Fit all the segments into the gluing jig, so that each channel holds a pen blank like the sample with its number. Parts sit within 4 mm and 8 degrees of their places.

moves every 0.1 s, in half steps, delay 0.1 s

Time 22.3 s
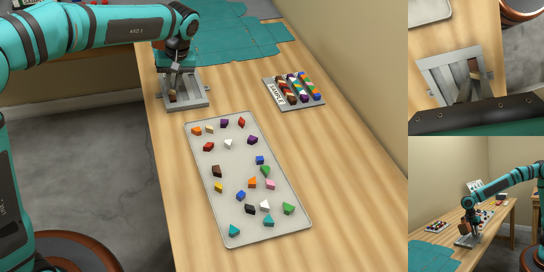C546 R478683473484599496404483477018

R498506493506500477500
R498506493506500475500
R497506495507500479500
hold
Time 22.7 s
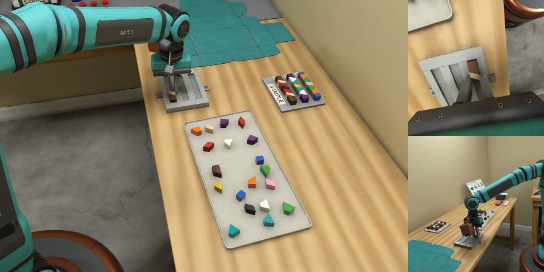C546 R477685472496600498403495477018

R499500498502500492500
hold
hold
hold
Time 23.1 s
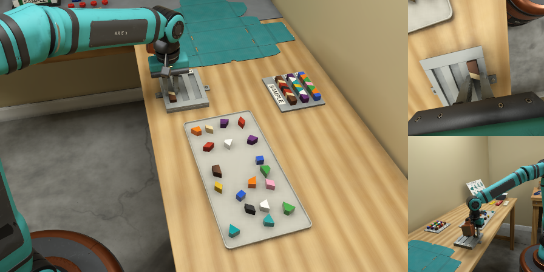C546 R477685472500600500403500477018

R500498498500500500510
R500498498500500500508
hold
R499498498
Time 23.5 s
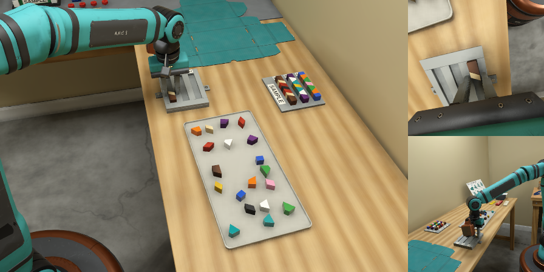C546 R477685472500600499403500477026

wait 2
R499476498
R501454494502498500503
R509442478502486500500
R521448454500470500500
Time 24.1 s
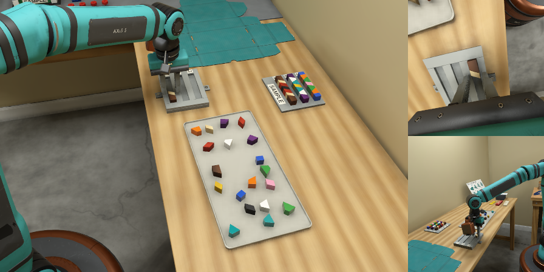C546 R477681472500600500403500476029

R540464417500448500500
R556474387500428500500
R566484365500414500500
R570492356500408500500
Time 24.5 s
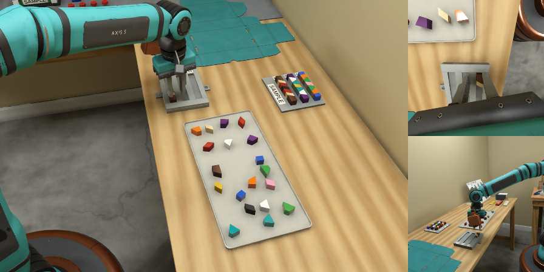C546 R484676459500600500414500449029

R573500353500406500500
R573506355499406499500
R568512363499410498500
R560518375497418499500
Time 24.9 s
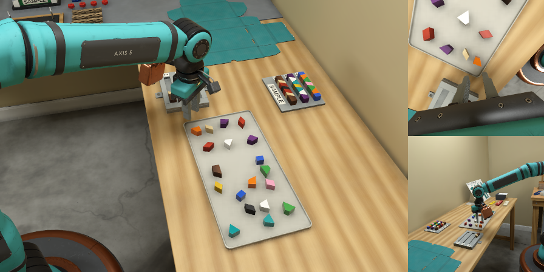C546 R497676433500600501458501409029

R547526401497436499500
R533532428497454499500
R519526459
hold
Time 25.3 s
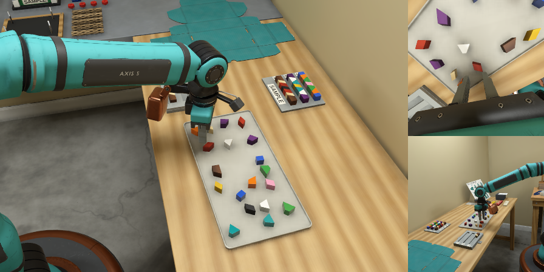C546 R503680420500600501486501401029

R501504492498498500500
hold
R498498498
hold
hold
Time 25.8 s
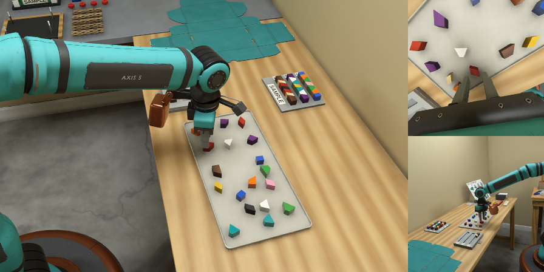C546 R504681419500600500489500401029

hold
R498498500
R498498502
hold
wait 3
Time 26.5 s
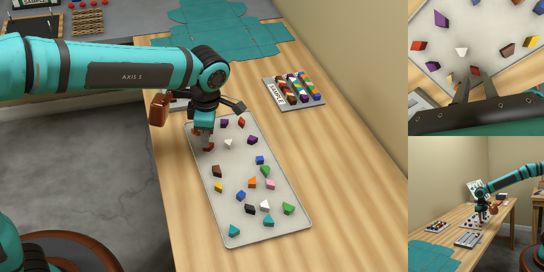C546 R504681419500600500489500401029

R498508500
R498520500500498500500
R498528500
R498528500
R498518500
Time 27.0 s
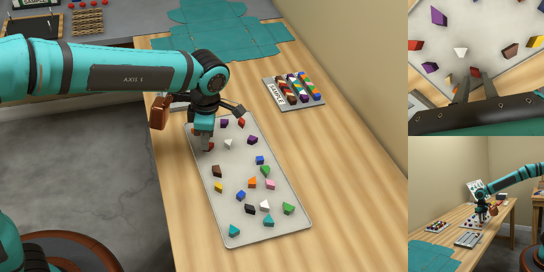C546 R504685419500600500490500401029

R498510500
hold
hold
R500500498500500500485
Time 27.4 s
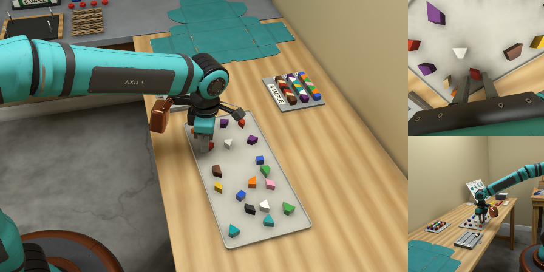C546 R504687419500600500490500401029

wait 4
R498498500500500500495
hold
hold
R498470498
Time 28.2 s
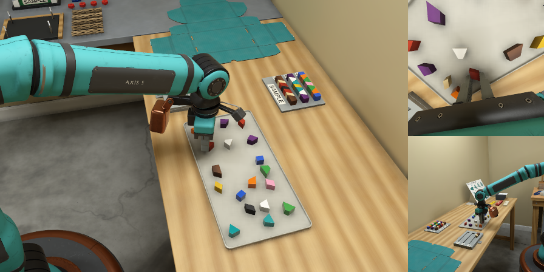C546 R504687419500600500490500401018

R496444502500502500500
R488432521500514500500
R477440547496530500500
R458458584492552501500
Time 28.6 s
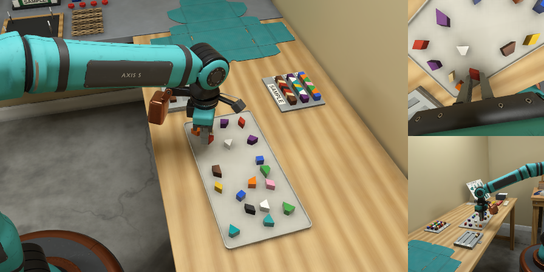C546 R503679421499600500486500401018

R443468617490572502500
R431478638489586505500
R425486651490592508500
R422494655491594509500
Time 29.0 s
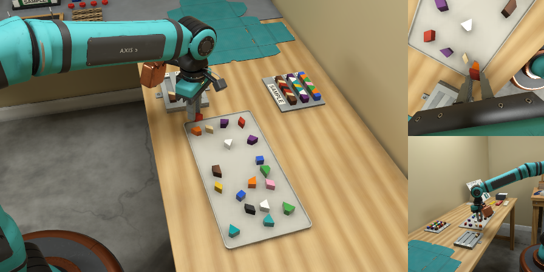C546 R493674442496600493443492418018

R422500654492594510500
R426506647494590511500
R433512634497582510500
R445522605499566509500
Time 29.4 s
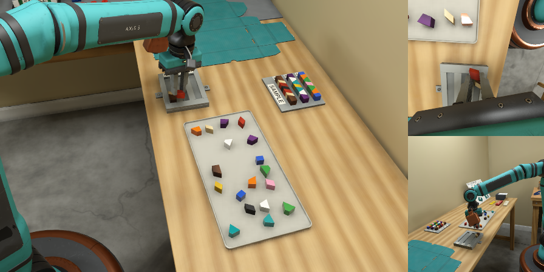C546 R481675467487599493411485457018

R462528575499548506500
R479524541
R491514518501512502500
hold
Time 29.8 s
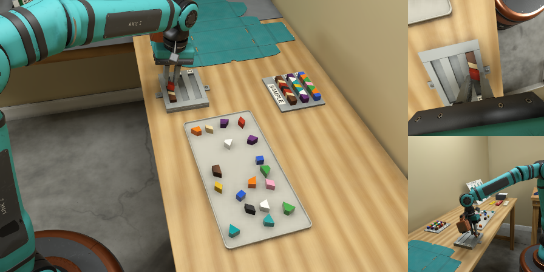C546 R476679476483599495404483476018

hold
hold
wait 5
R501496496
hold
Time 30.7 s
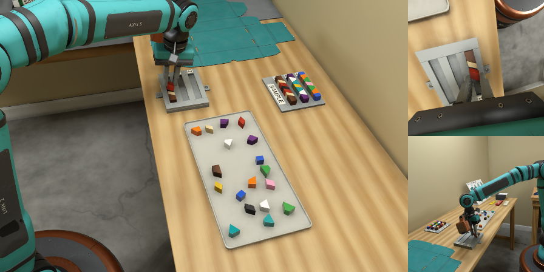C546 R476679477483598496404483477018

hold
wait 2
R499500498
R498504500
R498510500
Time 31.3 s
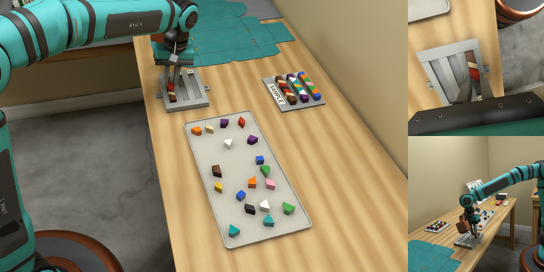C546 R476679476483598496404483477018

R498512500
R500512498
R500512498
R500510498
